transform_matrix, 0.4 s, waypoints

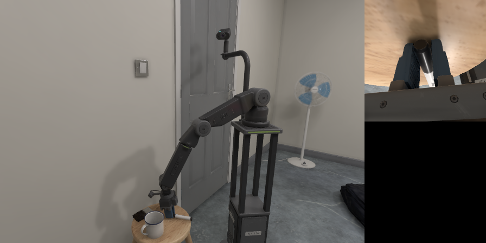R 437 56 465, -13 5 -99, -33 -94 0, 19. Camera 444 931 1148, -8 -97 -22, -100 8 0
matrix: 0.934 -0.332 -0.133 0.437 -0.328 -0.943 0.050 0.056 -0.142 -0.003 -0.990 0.465; gripper: 0.019

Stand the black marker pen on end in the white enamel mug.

matrix: 0.948 -0.318 -0.028 0.443 -0.316 -0.947 0.054 0.068 -0.044 -0.042 -0.998 0.494; gripper: 0.000
